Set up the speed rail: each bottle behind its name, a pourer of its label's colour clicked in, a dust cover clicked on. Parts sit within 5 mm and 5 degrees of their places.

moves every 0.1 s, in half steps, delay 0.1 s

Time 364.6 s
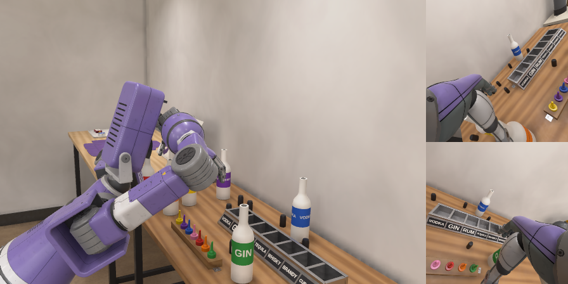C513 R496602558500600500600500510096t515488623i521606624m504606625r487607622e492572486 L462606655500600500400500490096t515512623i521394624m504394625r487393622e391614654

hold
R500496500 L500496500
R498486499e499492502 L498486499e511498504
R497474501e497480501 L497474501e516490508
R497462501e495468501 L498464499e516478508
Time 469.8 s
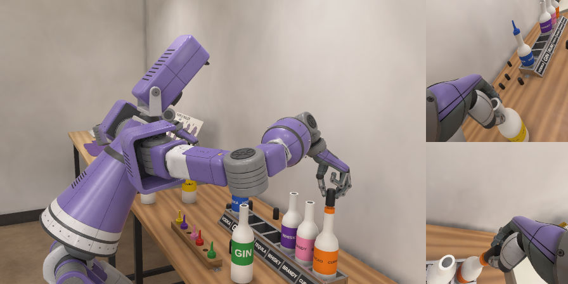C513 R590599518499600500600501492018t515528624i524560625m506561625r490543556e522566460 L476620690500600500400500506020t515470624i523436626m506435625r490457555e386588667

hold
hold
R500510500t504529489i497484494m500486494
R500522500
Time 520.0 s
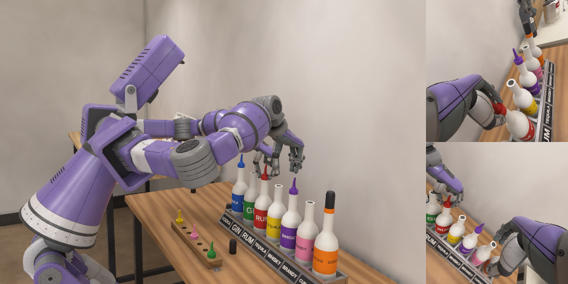C513 R558586531500600500583500555052t515513624i524580626m506581625r490540566e493563464 L552610594501600500404500527021t515473624i524437625m506438625r490457556e472579648

R503502499 L500536500t503469488
Li498515495
L498532499
L498520499
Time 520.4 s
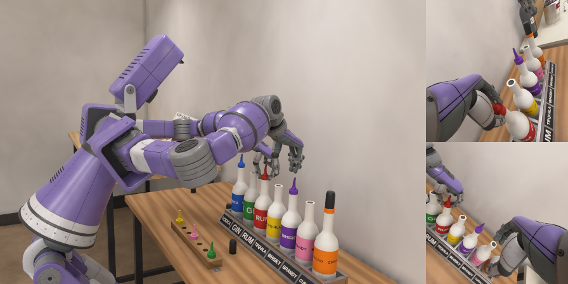C513 R558586531500600500583500555052t515513624i524580626m506581625r490540566e493563464 L553611595502600500404502527021t514473624i524438625m506438625r490457556e472580648

L498506499e499494502
L500500500
L500494500
hold
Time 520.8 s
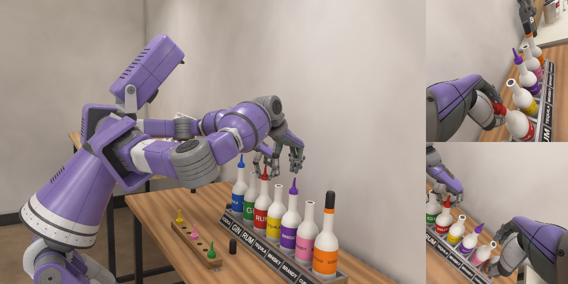C513 R559586531500600500583500555052t515513624i524580626m506581625r490540566e493563464 L552611594500600500404500527021t514473624i525437625m506438625r490457556e472578648

hold
hold
R490506511t500498500i500502500m500502500 Lt503476492i497511496m500512495
R480514523 L500498500t501492498i499504499m500504498
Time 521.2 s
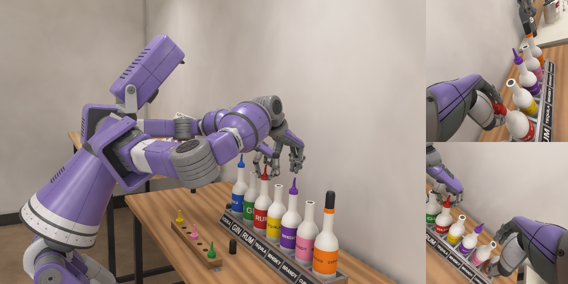C513 R559586531500600500583500555052t515513624i524581626m506581625r490540566e493563464 L552610594500600500404500527021t514473624i525437625m506438625r490457556e472578648

R470522539 Lt500501500i500499500m500499500
R460528550 Lt500501500
R449536564500498500500 Lt500501500i500498500m500498500
R441544576 L500498500t500501500i500498500m500498500
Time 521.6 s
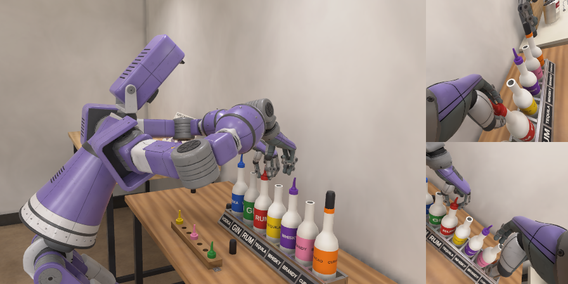C513 R552591540500600500583500555056t515511624i524582626m506582625r490540566e494563465 L552610594500600500404500527025t514476624i525435626m506436626r490457556e472578648

R436548582 L500484500t500504500i500494500m500493500r500501501
R436548582 L500468500t500509500i500489500m500488500r500501505
R436546580 L500454500t501511500i499487500m500486500r500501505
R436546582 L497448501t501507500r500501505
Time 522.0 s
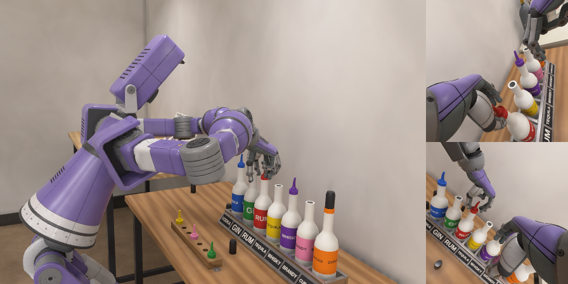C513 R538601557500600500583500556056t515511624i524582626m506582625r490540566e501561471 L552606594500600500404500527040t514482624i525427626m506426626r490458559e473575648

R436546580e548480561 L495448511500496500500r500501505
R436548582500498500500 L487450523500492500500r500501504
R435546579 L479458539500490500500r500501503
R434548577502498501500 L471466550500488500500e475480541
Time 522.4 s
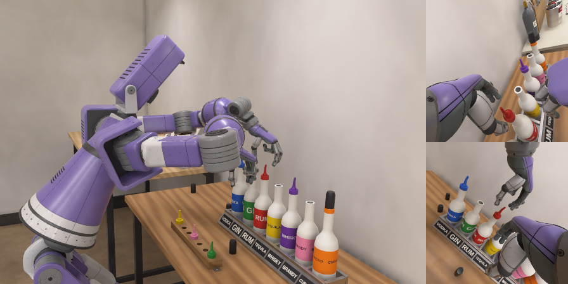C513 R525610574500600499583500556056t515511624i524582626m506582625r490540566e512558487 L550595598500600500403500523052t515487624i524420626m506419626r490459565e472570650

R434550572502496501500 L460472565500486500500
R430552571500494500500 L449472577500484500500
R429552568500494500500 L444480584499484502500
R426554564500494500500e527522613 L441488585499486502500
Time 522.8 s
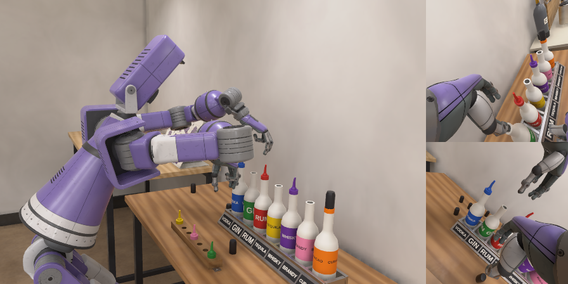C513 R512620587500600500581500559056t515511624i524582626m506582625r490540566e519559502 L543589610501600500401501514052t515487624i524420626m506419626r490460566e466568660

R426558562502494501500e520526614 L438494586499490502500
R424558561502492501500e508536620 L434496586500490500500e429504563
R423558558500494500500 L434500586501490503500
R422556560500494500500 L434494586502490501500
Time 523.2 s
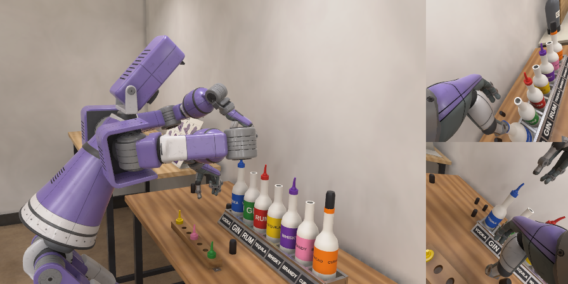C513 R497632600500600500578500562056t515511624i524582626m506582625r490540566e523565527 L530588627500600499400500505052t515487624i524420626m506419626r490460566e452570673

R421558557 L436500587499490502500
R425554554500496500500 L436498587500490500500
R432548549500496500500 L436498587500490500500
R442540541500496500500 L437498585499490502500e414500531
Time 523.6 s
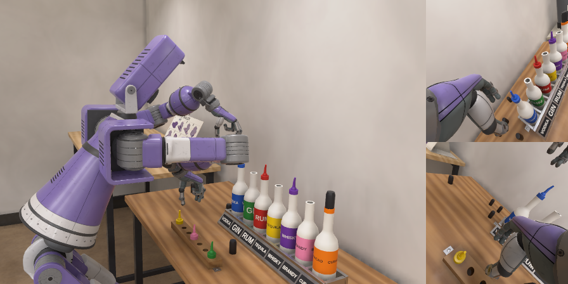C513 R480643612500600500576500565056t515511624i524582626m506582625r490540566e519576551 L516587646501600500400501498052t515487624i524420626m506419626r490460566e435571684

R459530529 L437498585501490503500e414496525
R470524521502498501500 L436496587502490501500e410496521
R483512512 L435498588500488500500
L435498588500486500500
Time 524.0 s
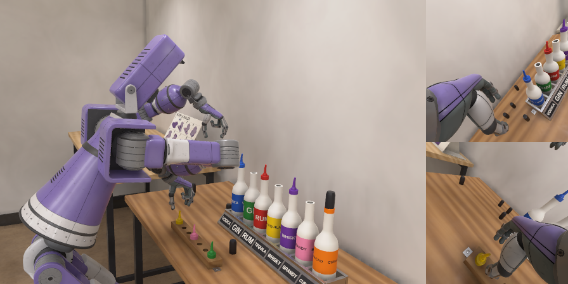C513 R471650619500600500575500566056t515511624i524582626m506582625r490540566e513583563 L503586664500600500400500491052t515487624i524420626m506419626r490460566e417572689

L437498585499484502500
L437498585499484502500
L444498573500486500500
L453500564502488501500
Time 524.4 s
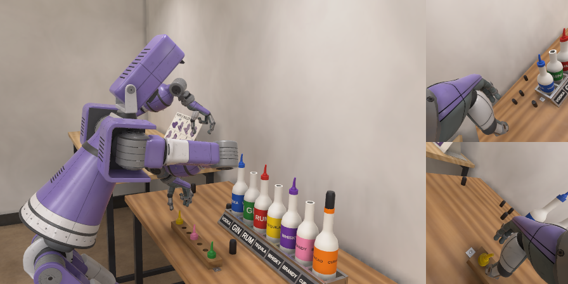C513 R470651620500600500575500566056t515511624i524582626m506582625r490540566e513584563 L489586682500600499402500480052t515487624i524420626m506419626r490460566e400571691

L467498546502492501500
L477500533500494500500
L487500518500496500500
hold
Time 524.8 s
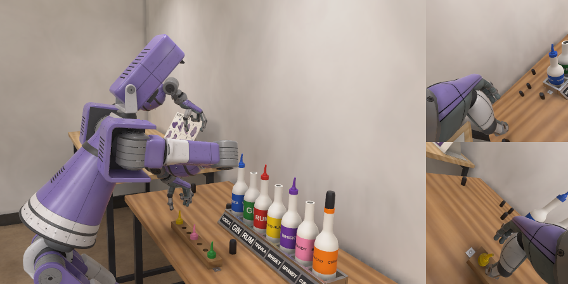C513 R470651620500600500575500566056t515511624i524582626m506582625r490540566e513583563 L481586693501600500404500473052t515487624i524420626m506419626r490460566e390571690

hold
hold
R502514501t500505500i500496500m500495500
R502528501
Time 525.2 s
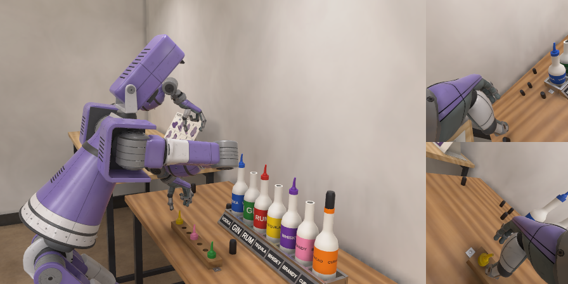C513 R470651620500600500575500566055t515511624i524582626m506582625r490540566e513583563 L481586693500600500404500473052t515487624i524420626m506419626r490460566e390571690

R502544501t500505500i500495500m500495500
R502552501t500504500i500494500m500495500
R501554498t500504500i500494500m500495500
R501548498t500504500i500494500m500495500
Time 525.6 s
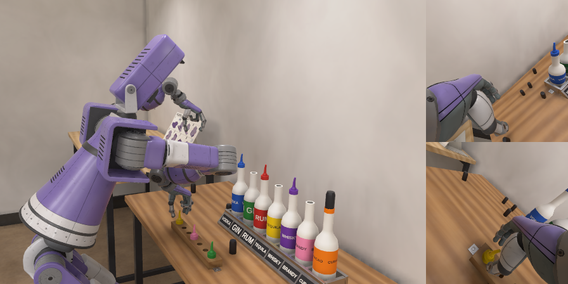C513 R470662620500600500575500566041t515518624i524574626m506574625r490540566e511590563 L481586693500600500404500473052t515487624i524420626m506419626r490460566e390571690

R500534500t500504500i500493500m500495500
R500520500t500504500i500493500m500495500
R500510500t500504500i500493500m500495500
Rt500504500i500493500m500495500
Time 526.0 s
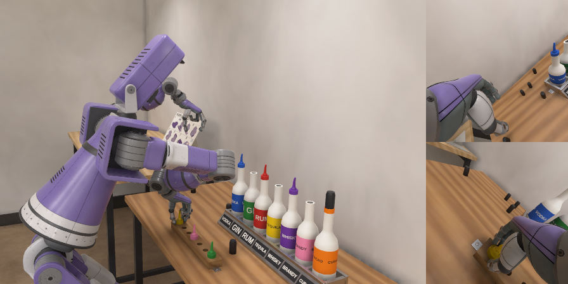C513 R470667620500600500575500566031t515522624i524567626m506569625r490540566e511592563 L481586693500600500404500473052t515487624i524420626m506419626r490460566e390571690

Rt500504500i500493499m500495500
Rt500505500i500497499m500495500
Rt499500500m500495500
Rt500506499i499494499m500498499
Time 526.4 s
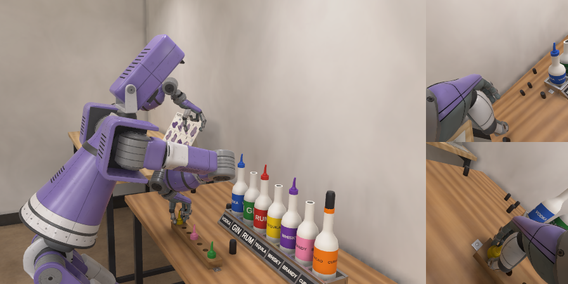C513 R470667620500600500575500566024t515525625i525564626m506564626r490540566e511592563 L481586693500600500404500473052t515487624i524420626m506419626r490460566e390571690

Rt501517495i498489497m500493496r500500498
Rt503527491i497485495m499489494r500500497
Rt502524492m499490495
Rt502518495i498488496m500492497r500500497
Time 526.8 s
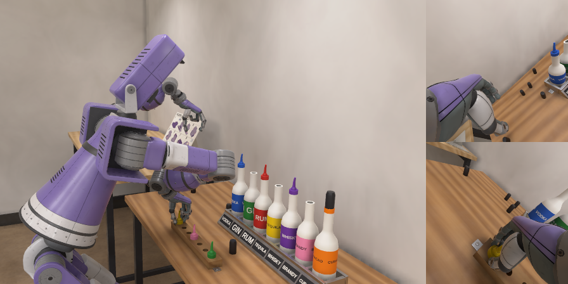C513 R470667620500600500575500566021t515527624i524562626m506563625r490540563e511593563 L481586693500600500404500473052t515487624i524420626m506419626r490460566e390571690

Rm500492497r500500497
hold
R500498500r500500497 L502502501
R500488500 L509512500
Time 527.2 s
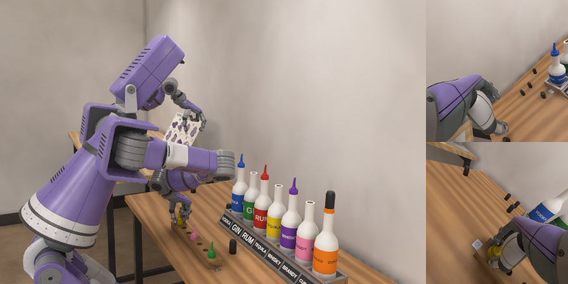C513 R470667620500600500575500566021t515526624i525562626m506563625r490540560e511593563 L481586693500600500404500473052t515487624i524420626m506419626r490460566e390571690

R500474500 L519524498
R500464500r500501498 L532540498
R503460499 L542552496500502500500
R511458492 L554568495
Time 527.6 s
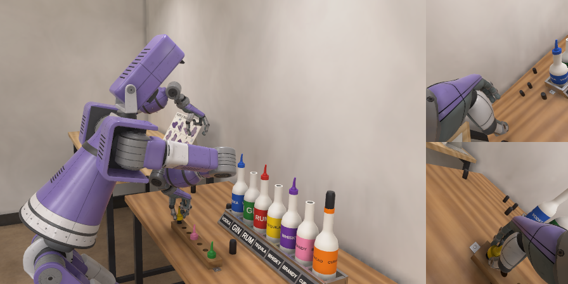C513 R470661620500600500575500566021t515526624i525562626m506563625r490541558e511590563 L485592693500600500404500473052t515487624i524420626m506419626r490460566e392572690

R523456485r500501499 L563580493500504500500e543522503
R536458475 L569586496
R549458468 L569582496
R562448459500502500500 L568586493500502500500
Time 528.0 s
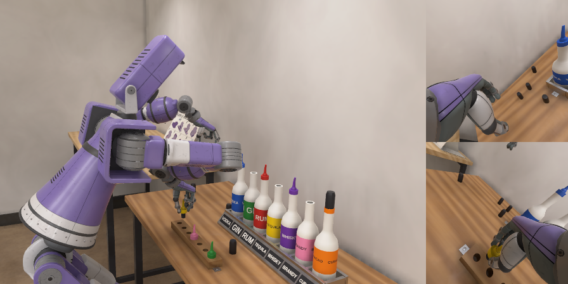C513 R476652616500600500575500566021t515526624i525562626m506563625r490542556e515583558 L499608692500600500403500475052t515487624i524420626m506419626r490460566e401577690

R573442451 L568586493
R579436447498502499500 L567586495501504498500
R579438447498502499500 L567582495
R578436449500504500500t503520494i497488496r499501499 L567586495501502498500e560534482
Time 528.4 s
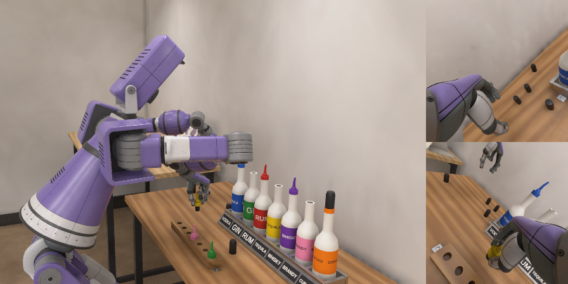C513 R491640606500600500576500565021t515526624i525562626m506563625r490542556e522572540 L513626691500600499403500477052t515487624i524420626m506419626r490460566e413585689

R579438452500504500500t503521493i497487495m500491496 L567584495501502498500e561530479
R582438451500506500500t503523493i497486495m500490496 L569584496
R583440453500506500500 L566582497501502498500
R586438455500508500500t503524492 L560574496
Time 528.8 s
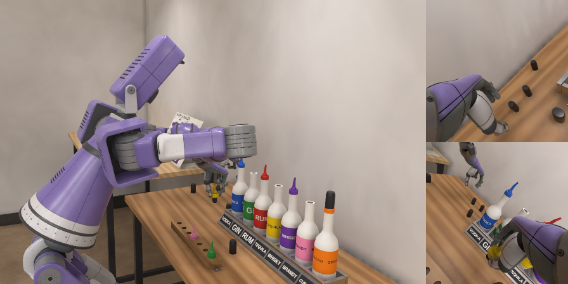C513 R508627596500600500578500563021t515526624i524562626m506563625r489543555e522561516 L527644690500600499402500478052t515487624i524420626m506419626r490460566e427592684

R585438457498508499500t503525492i498485495m499489496 L548562497502502501500
R585438457498510499500t503527491 L537546498
R587440458500510500500m500489495 L525532499501502498500
R588446461m500489495e475484455 L513516500
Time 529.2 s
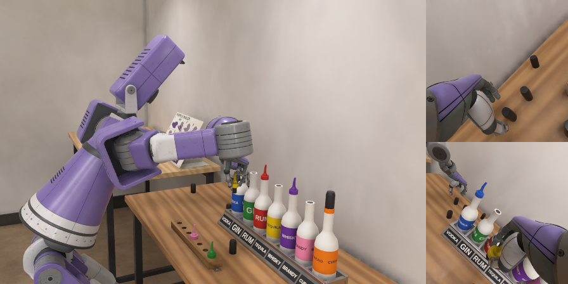C513 R526614587500600500582500558021t515526624i525562626m506563625r489543555e517556499 L536656689499600500402499480052t515487624i524420626m506419626r490460566e439598677

R593448465
R597454469498498499500
R598460472498494499500
R588470478500492500500
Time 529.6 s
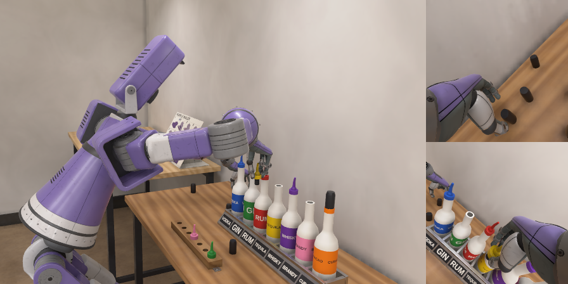C513 R546604579499600500582501557021t515526624i525562626m506563625r489543555e513554491 L537657689500600500402500480052t515487624i524420626m506419626r490460566e440599676

R576478486501492498500
R557486492501492498500
R538490494
R521494497
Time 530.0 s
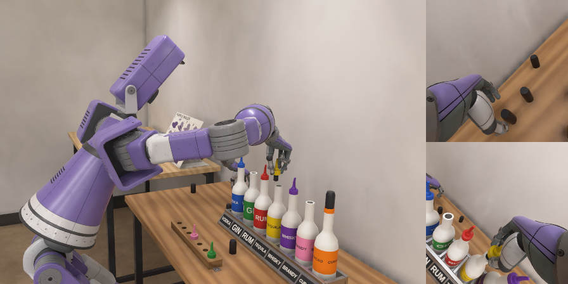C513 R561599576499600500578500562021t515526624i525562626m506563625r489543555e513555491 L537657689500600500402500480052t515487624i524420626m506419626r490460566e440599676

Rt503523492i497487495m500491496
Rt503519494i497489496m500493497
hold
R500502500t503519495 L500502500t500497500i500503500m500503500
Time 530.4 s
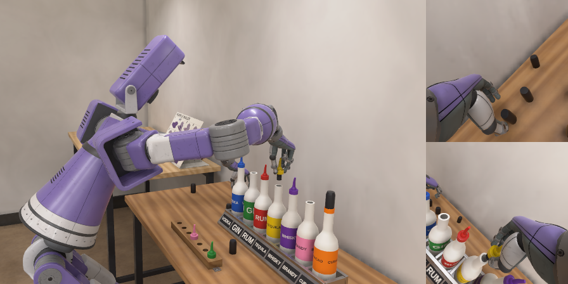C513 R562599576500600500578500562021t515526624i524562626m506563625r489543555e514555492 L537657689500600500402500480052t515487624i524420626m506419626r490460566e440599676

R501510503500498500500 L500514500t500495500i500505500m500506500
R500520504 L500528500t500495500i500505500
R500528504 L500540500t500495500i500505500m500506500
R500530504 L500544500t500496500i500506500m500506500
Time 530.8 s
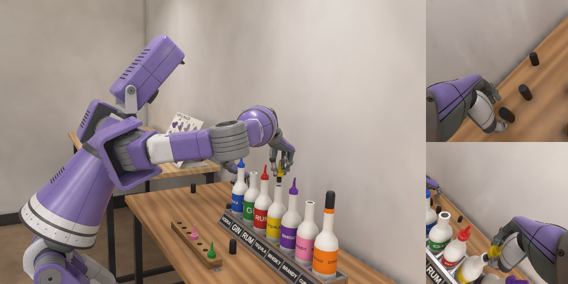C513 R562602577500600500578500563021t516526624i524562626m506563625r489543555e514556492 L537662689500600500402500480041t515482624i524426626m506425626r490460566e441601675

R499532502e503504504 L500536500t500496500i500506500m500506500
R500530500 L500524500t499496500i500506500m500506500
R500524500 L501512498t499496500i500506500m500506500
R500520500 L500506500t500496500i500506500m500506500
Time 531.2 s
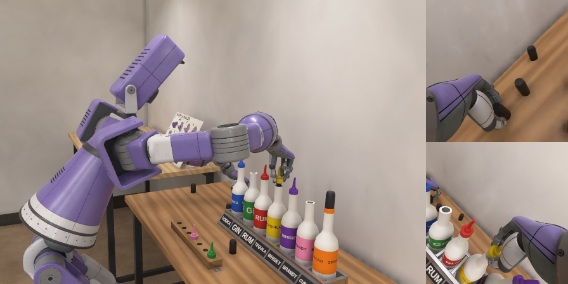C513 R562608577500600500578500563021t516526624i524562626m506563625r489543555e514557492 L537668689500600500402500480029t515477625i524433626m506433626r490460566e442603673

R500512500 Lt500495500i500506500m500506500
Lt500495500i500506500m500506500
Lt500499500m500503500
Lt501489497i499505498m500505497r500500499
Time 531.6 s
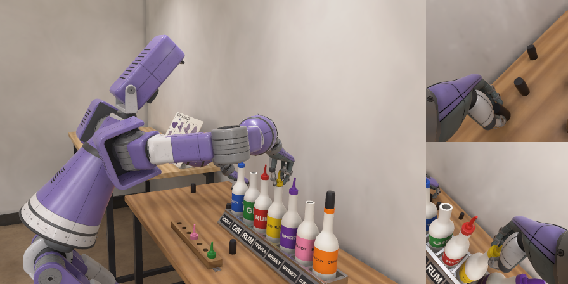C513 R562610577500600500578500563021t515526624i524562626m506563625r489543555e515558492 L537668689500600500402500480022t515475625i524438626m506438626r490460566e442603673

R500502500t502521494i498488496 Lt502478493i498508496m500509495r500500497
R500512500t502522493i498487496m499492497 Lt503470490i498512495m499512494
R498522499 Lt503473490r500500497
R498528499t503525492i497486495m500490496 Lt503473491i498514495m499513494r500500497
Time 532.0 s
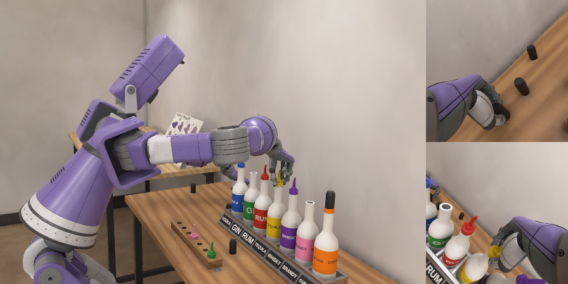C513 R562610577500600501578499563021t515526624i524562626m506563625r489543555e515558492 L537668689500600500402500480018t515472624i524439625m506439625r490460563e442603673

R501534498t504528490i497485494m500489495 Li497514495
R501534498t504531489i497484494m500487495 Lr500500497
R499530497
R498518499 Lr500499497
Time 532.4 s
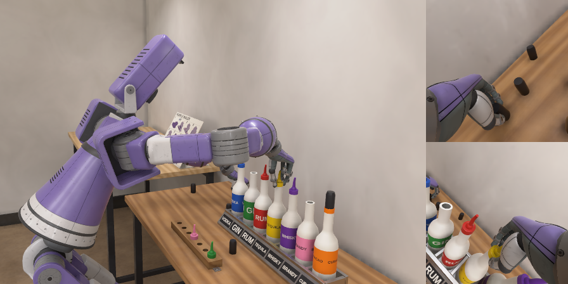C513 R562611577501600501578498563020t514526624i524561625m506562624r489543555e515559492 L537668689500600500402500480018t514472624i524439625m506439625r490460559e442603672

R498506499
R500498500
R500494500 Lt504474491r500499499
R500494500
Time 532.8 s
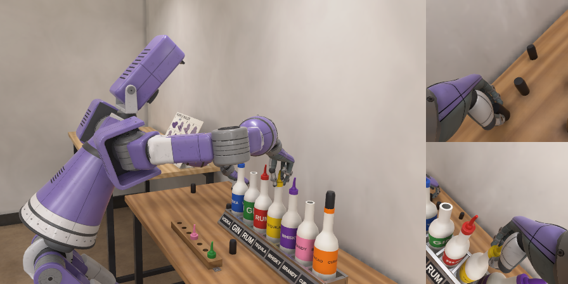C513 R562610577500600500578500563021t515526624i524561626m506563625r489543555e515558492 L537668689500600500402500480018t514472624i524439625m506439625r490459557e442603673

Rt502523493i497487496m499490496
Rt503524492i497486495m499489495 Lr500499499
Rt503527490i497484494m499488494
Rt503530489i497483493m500486493
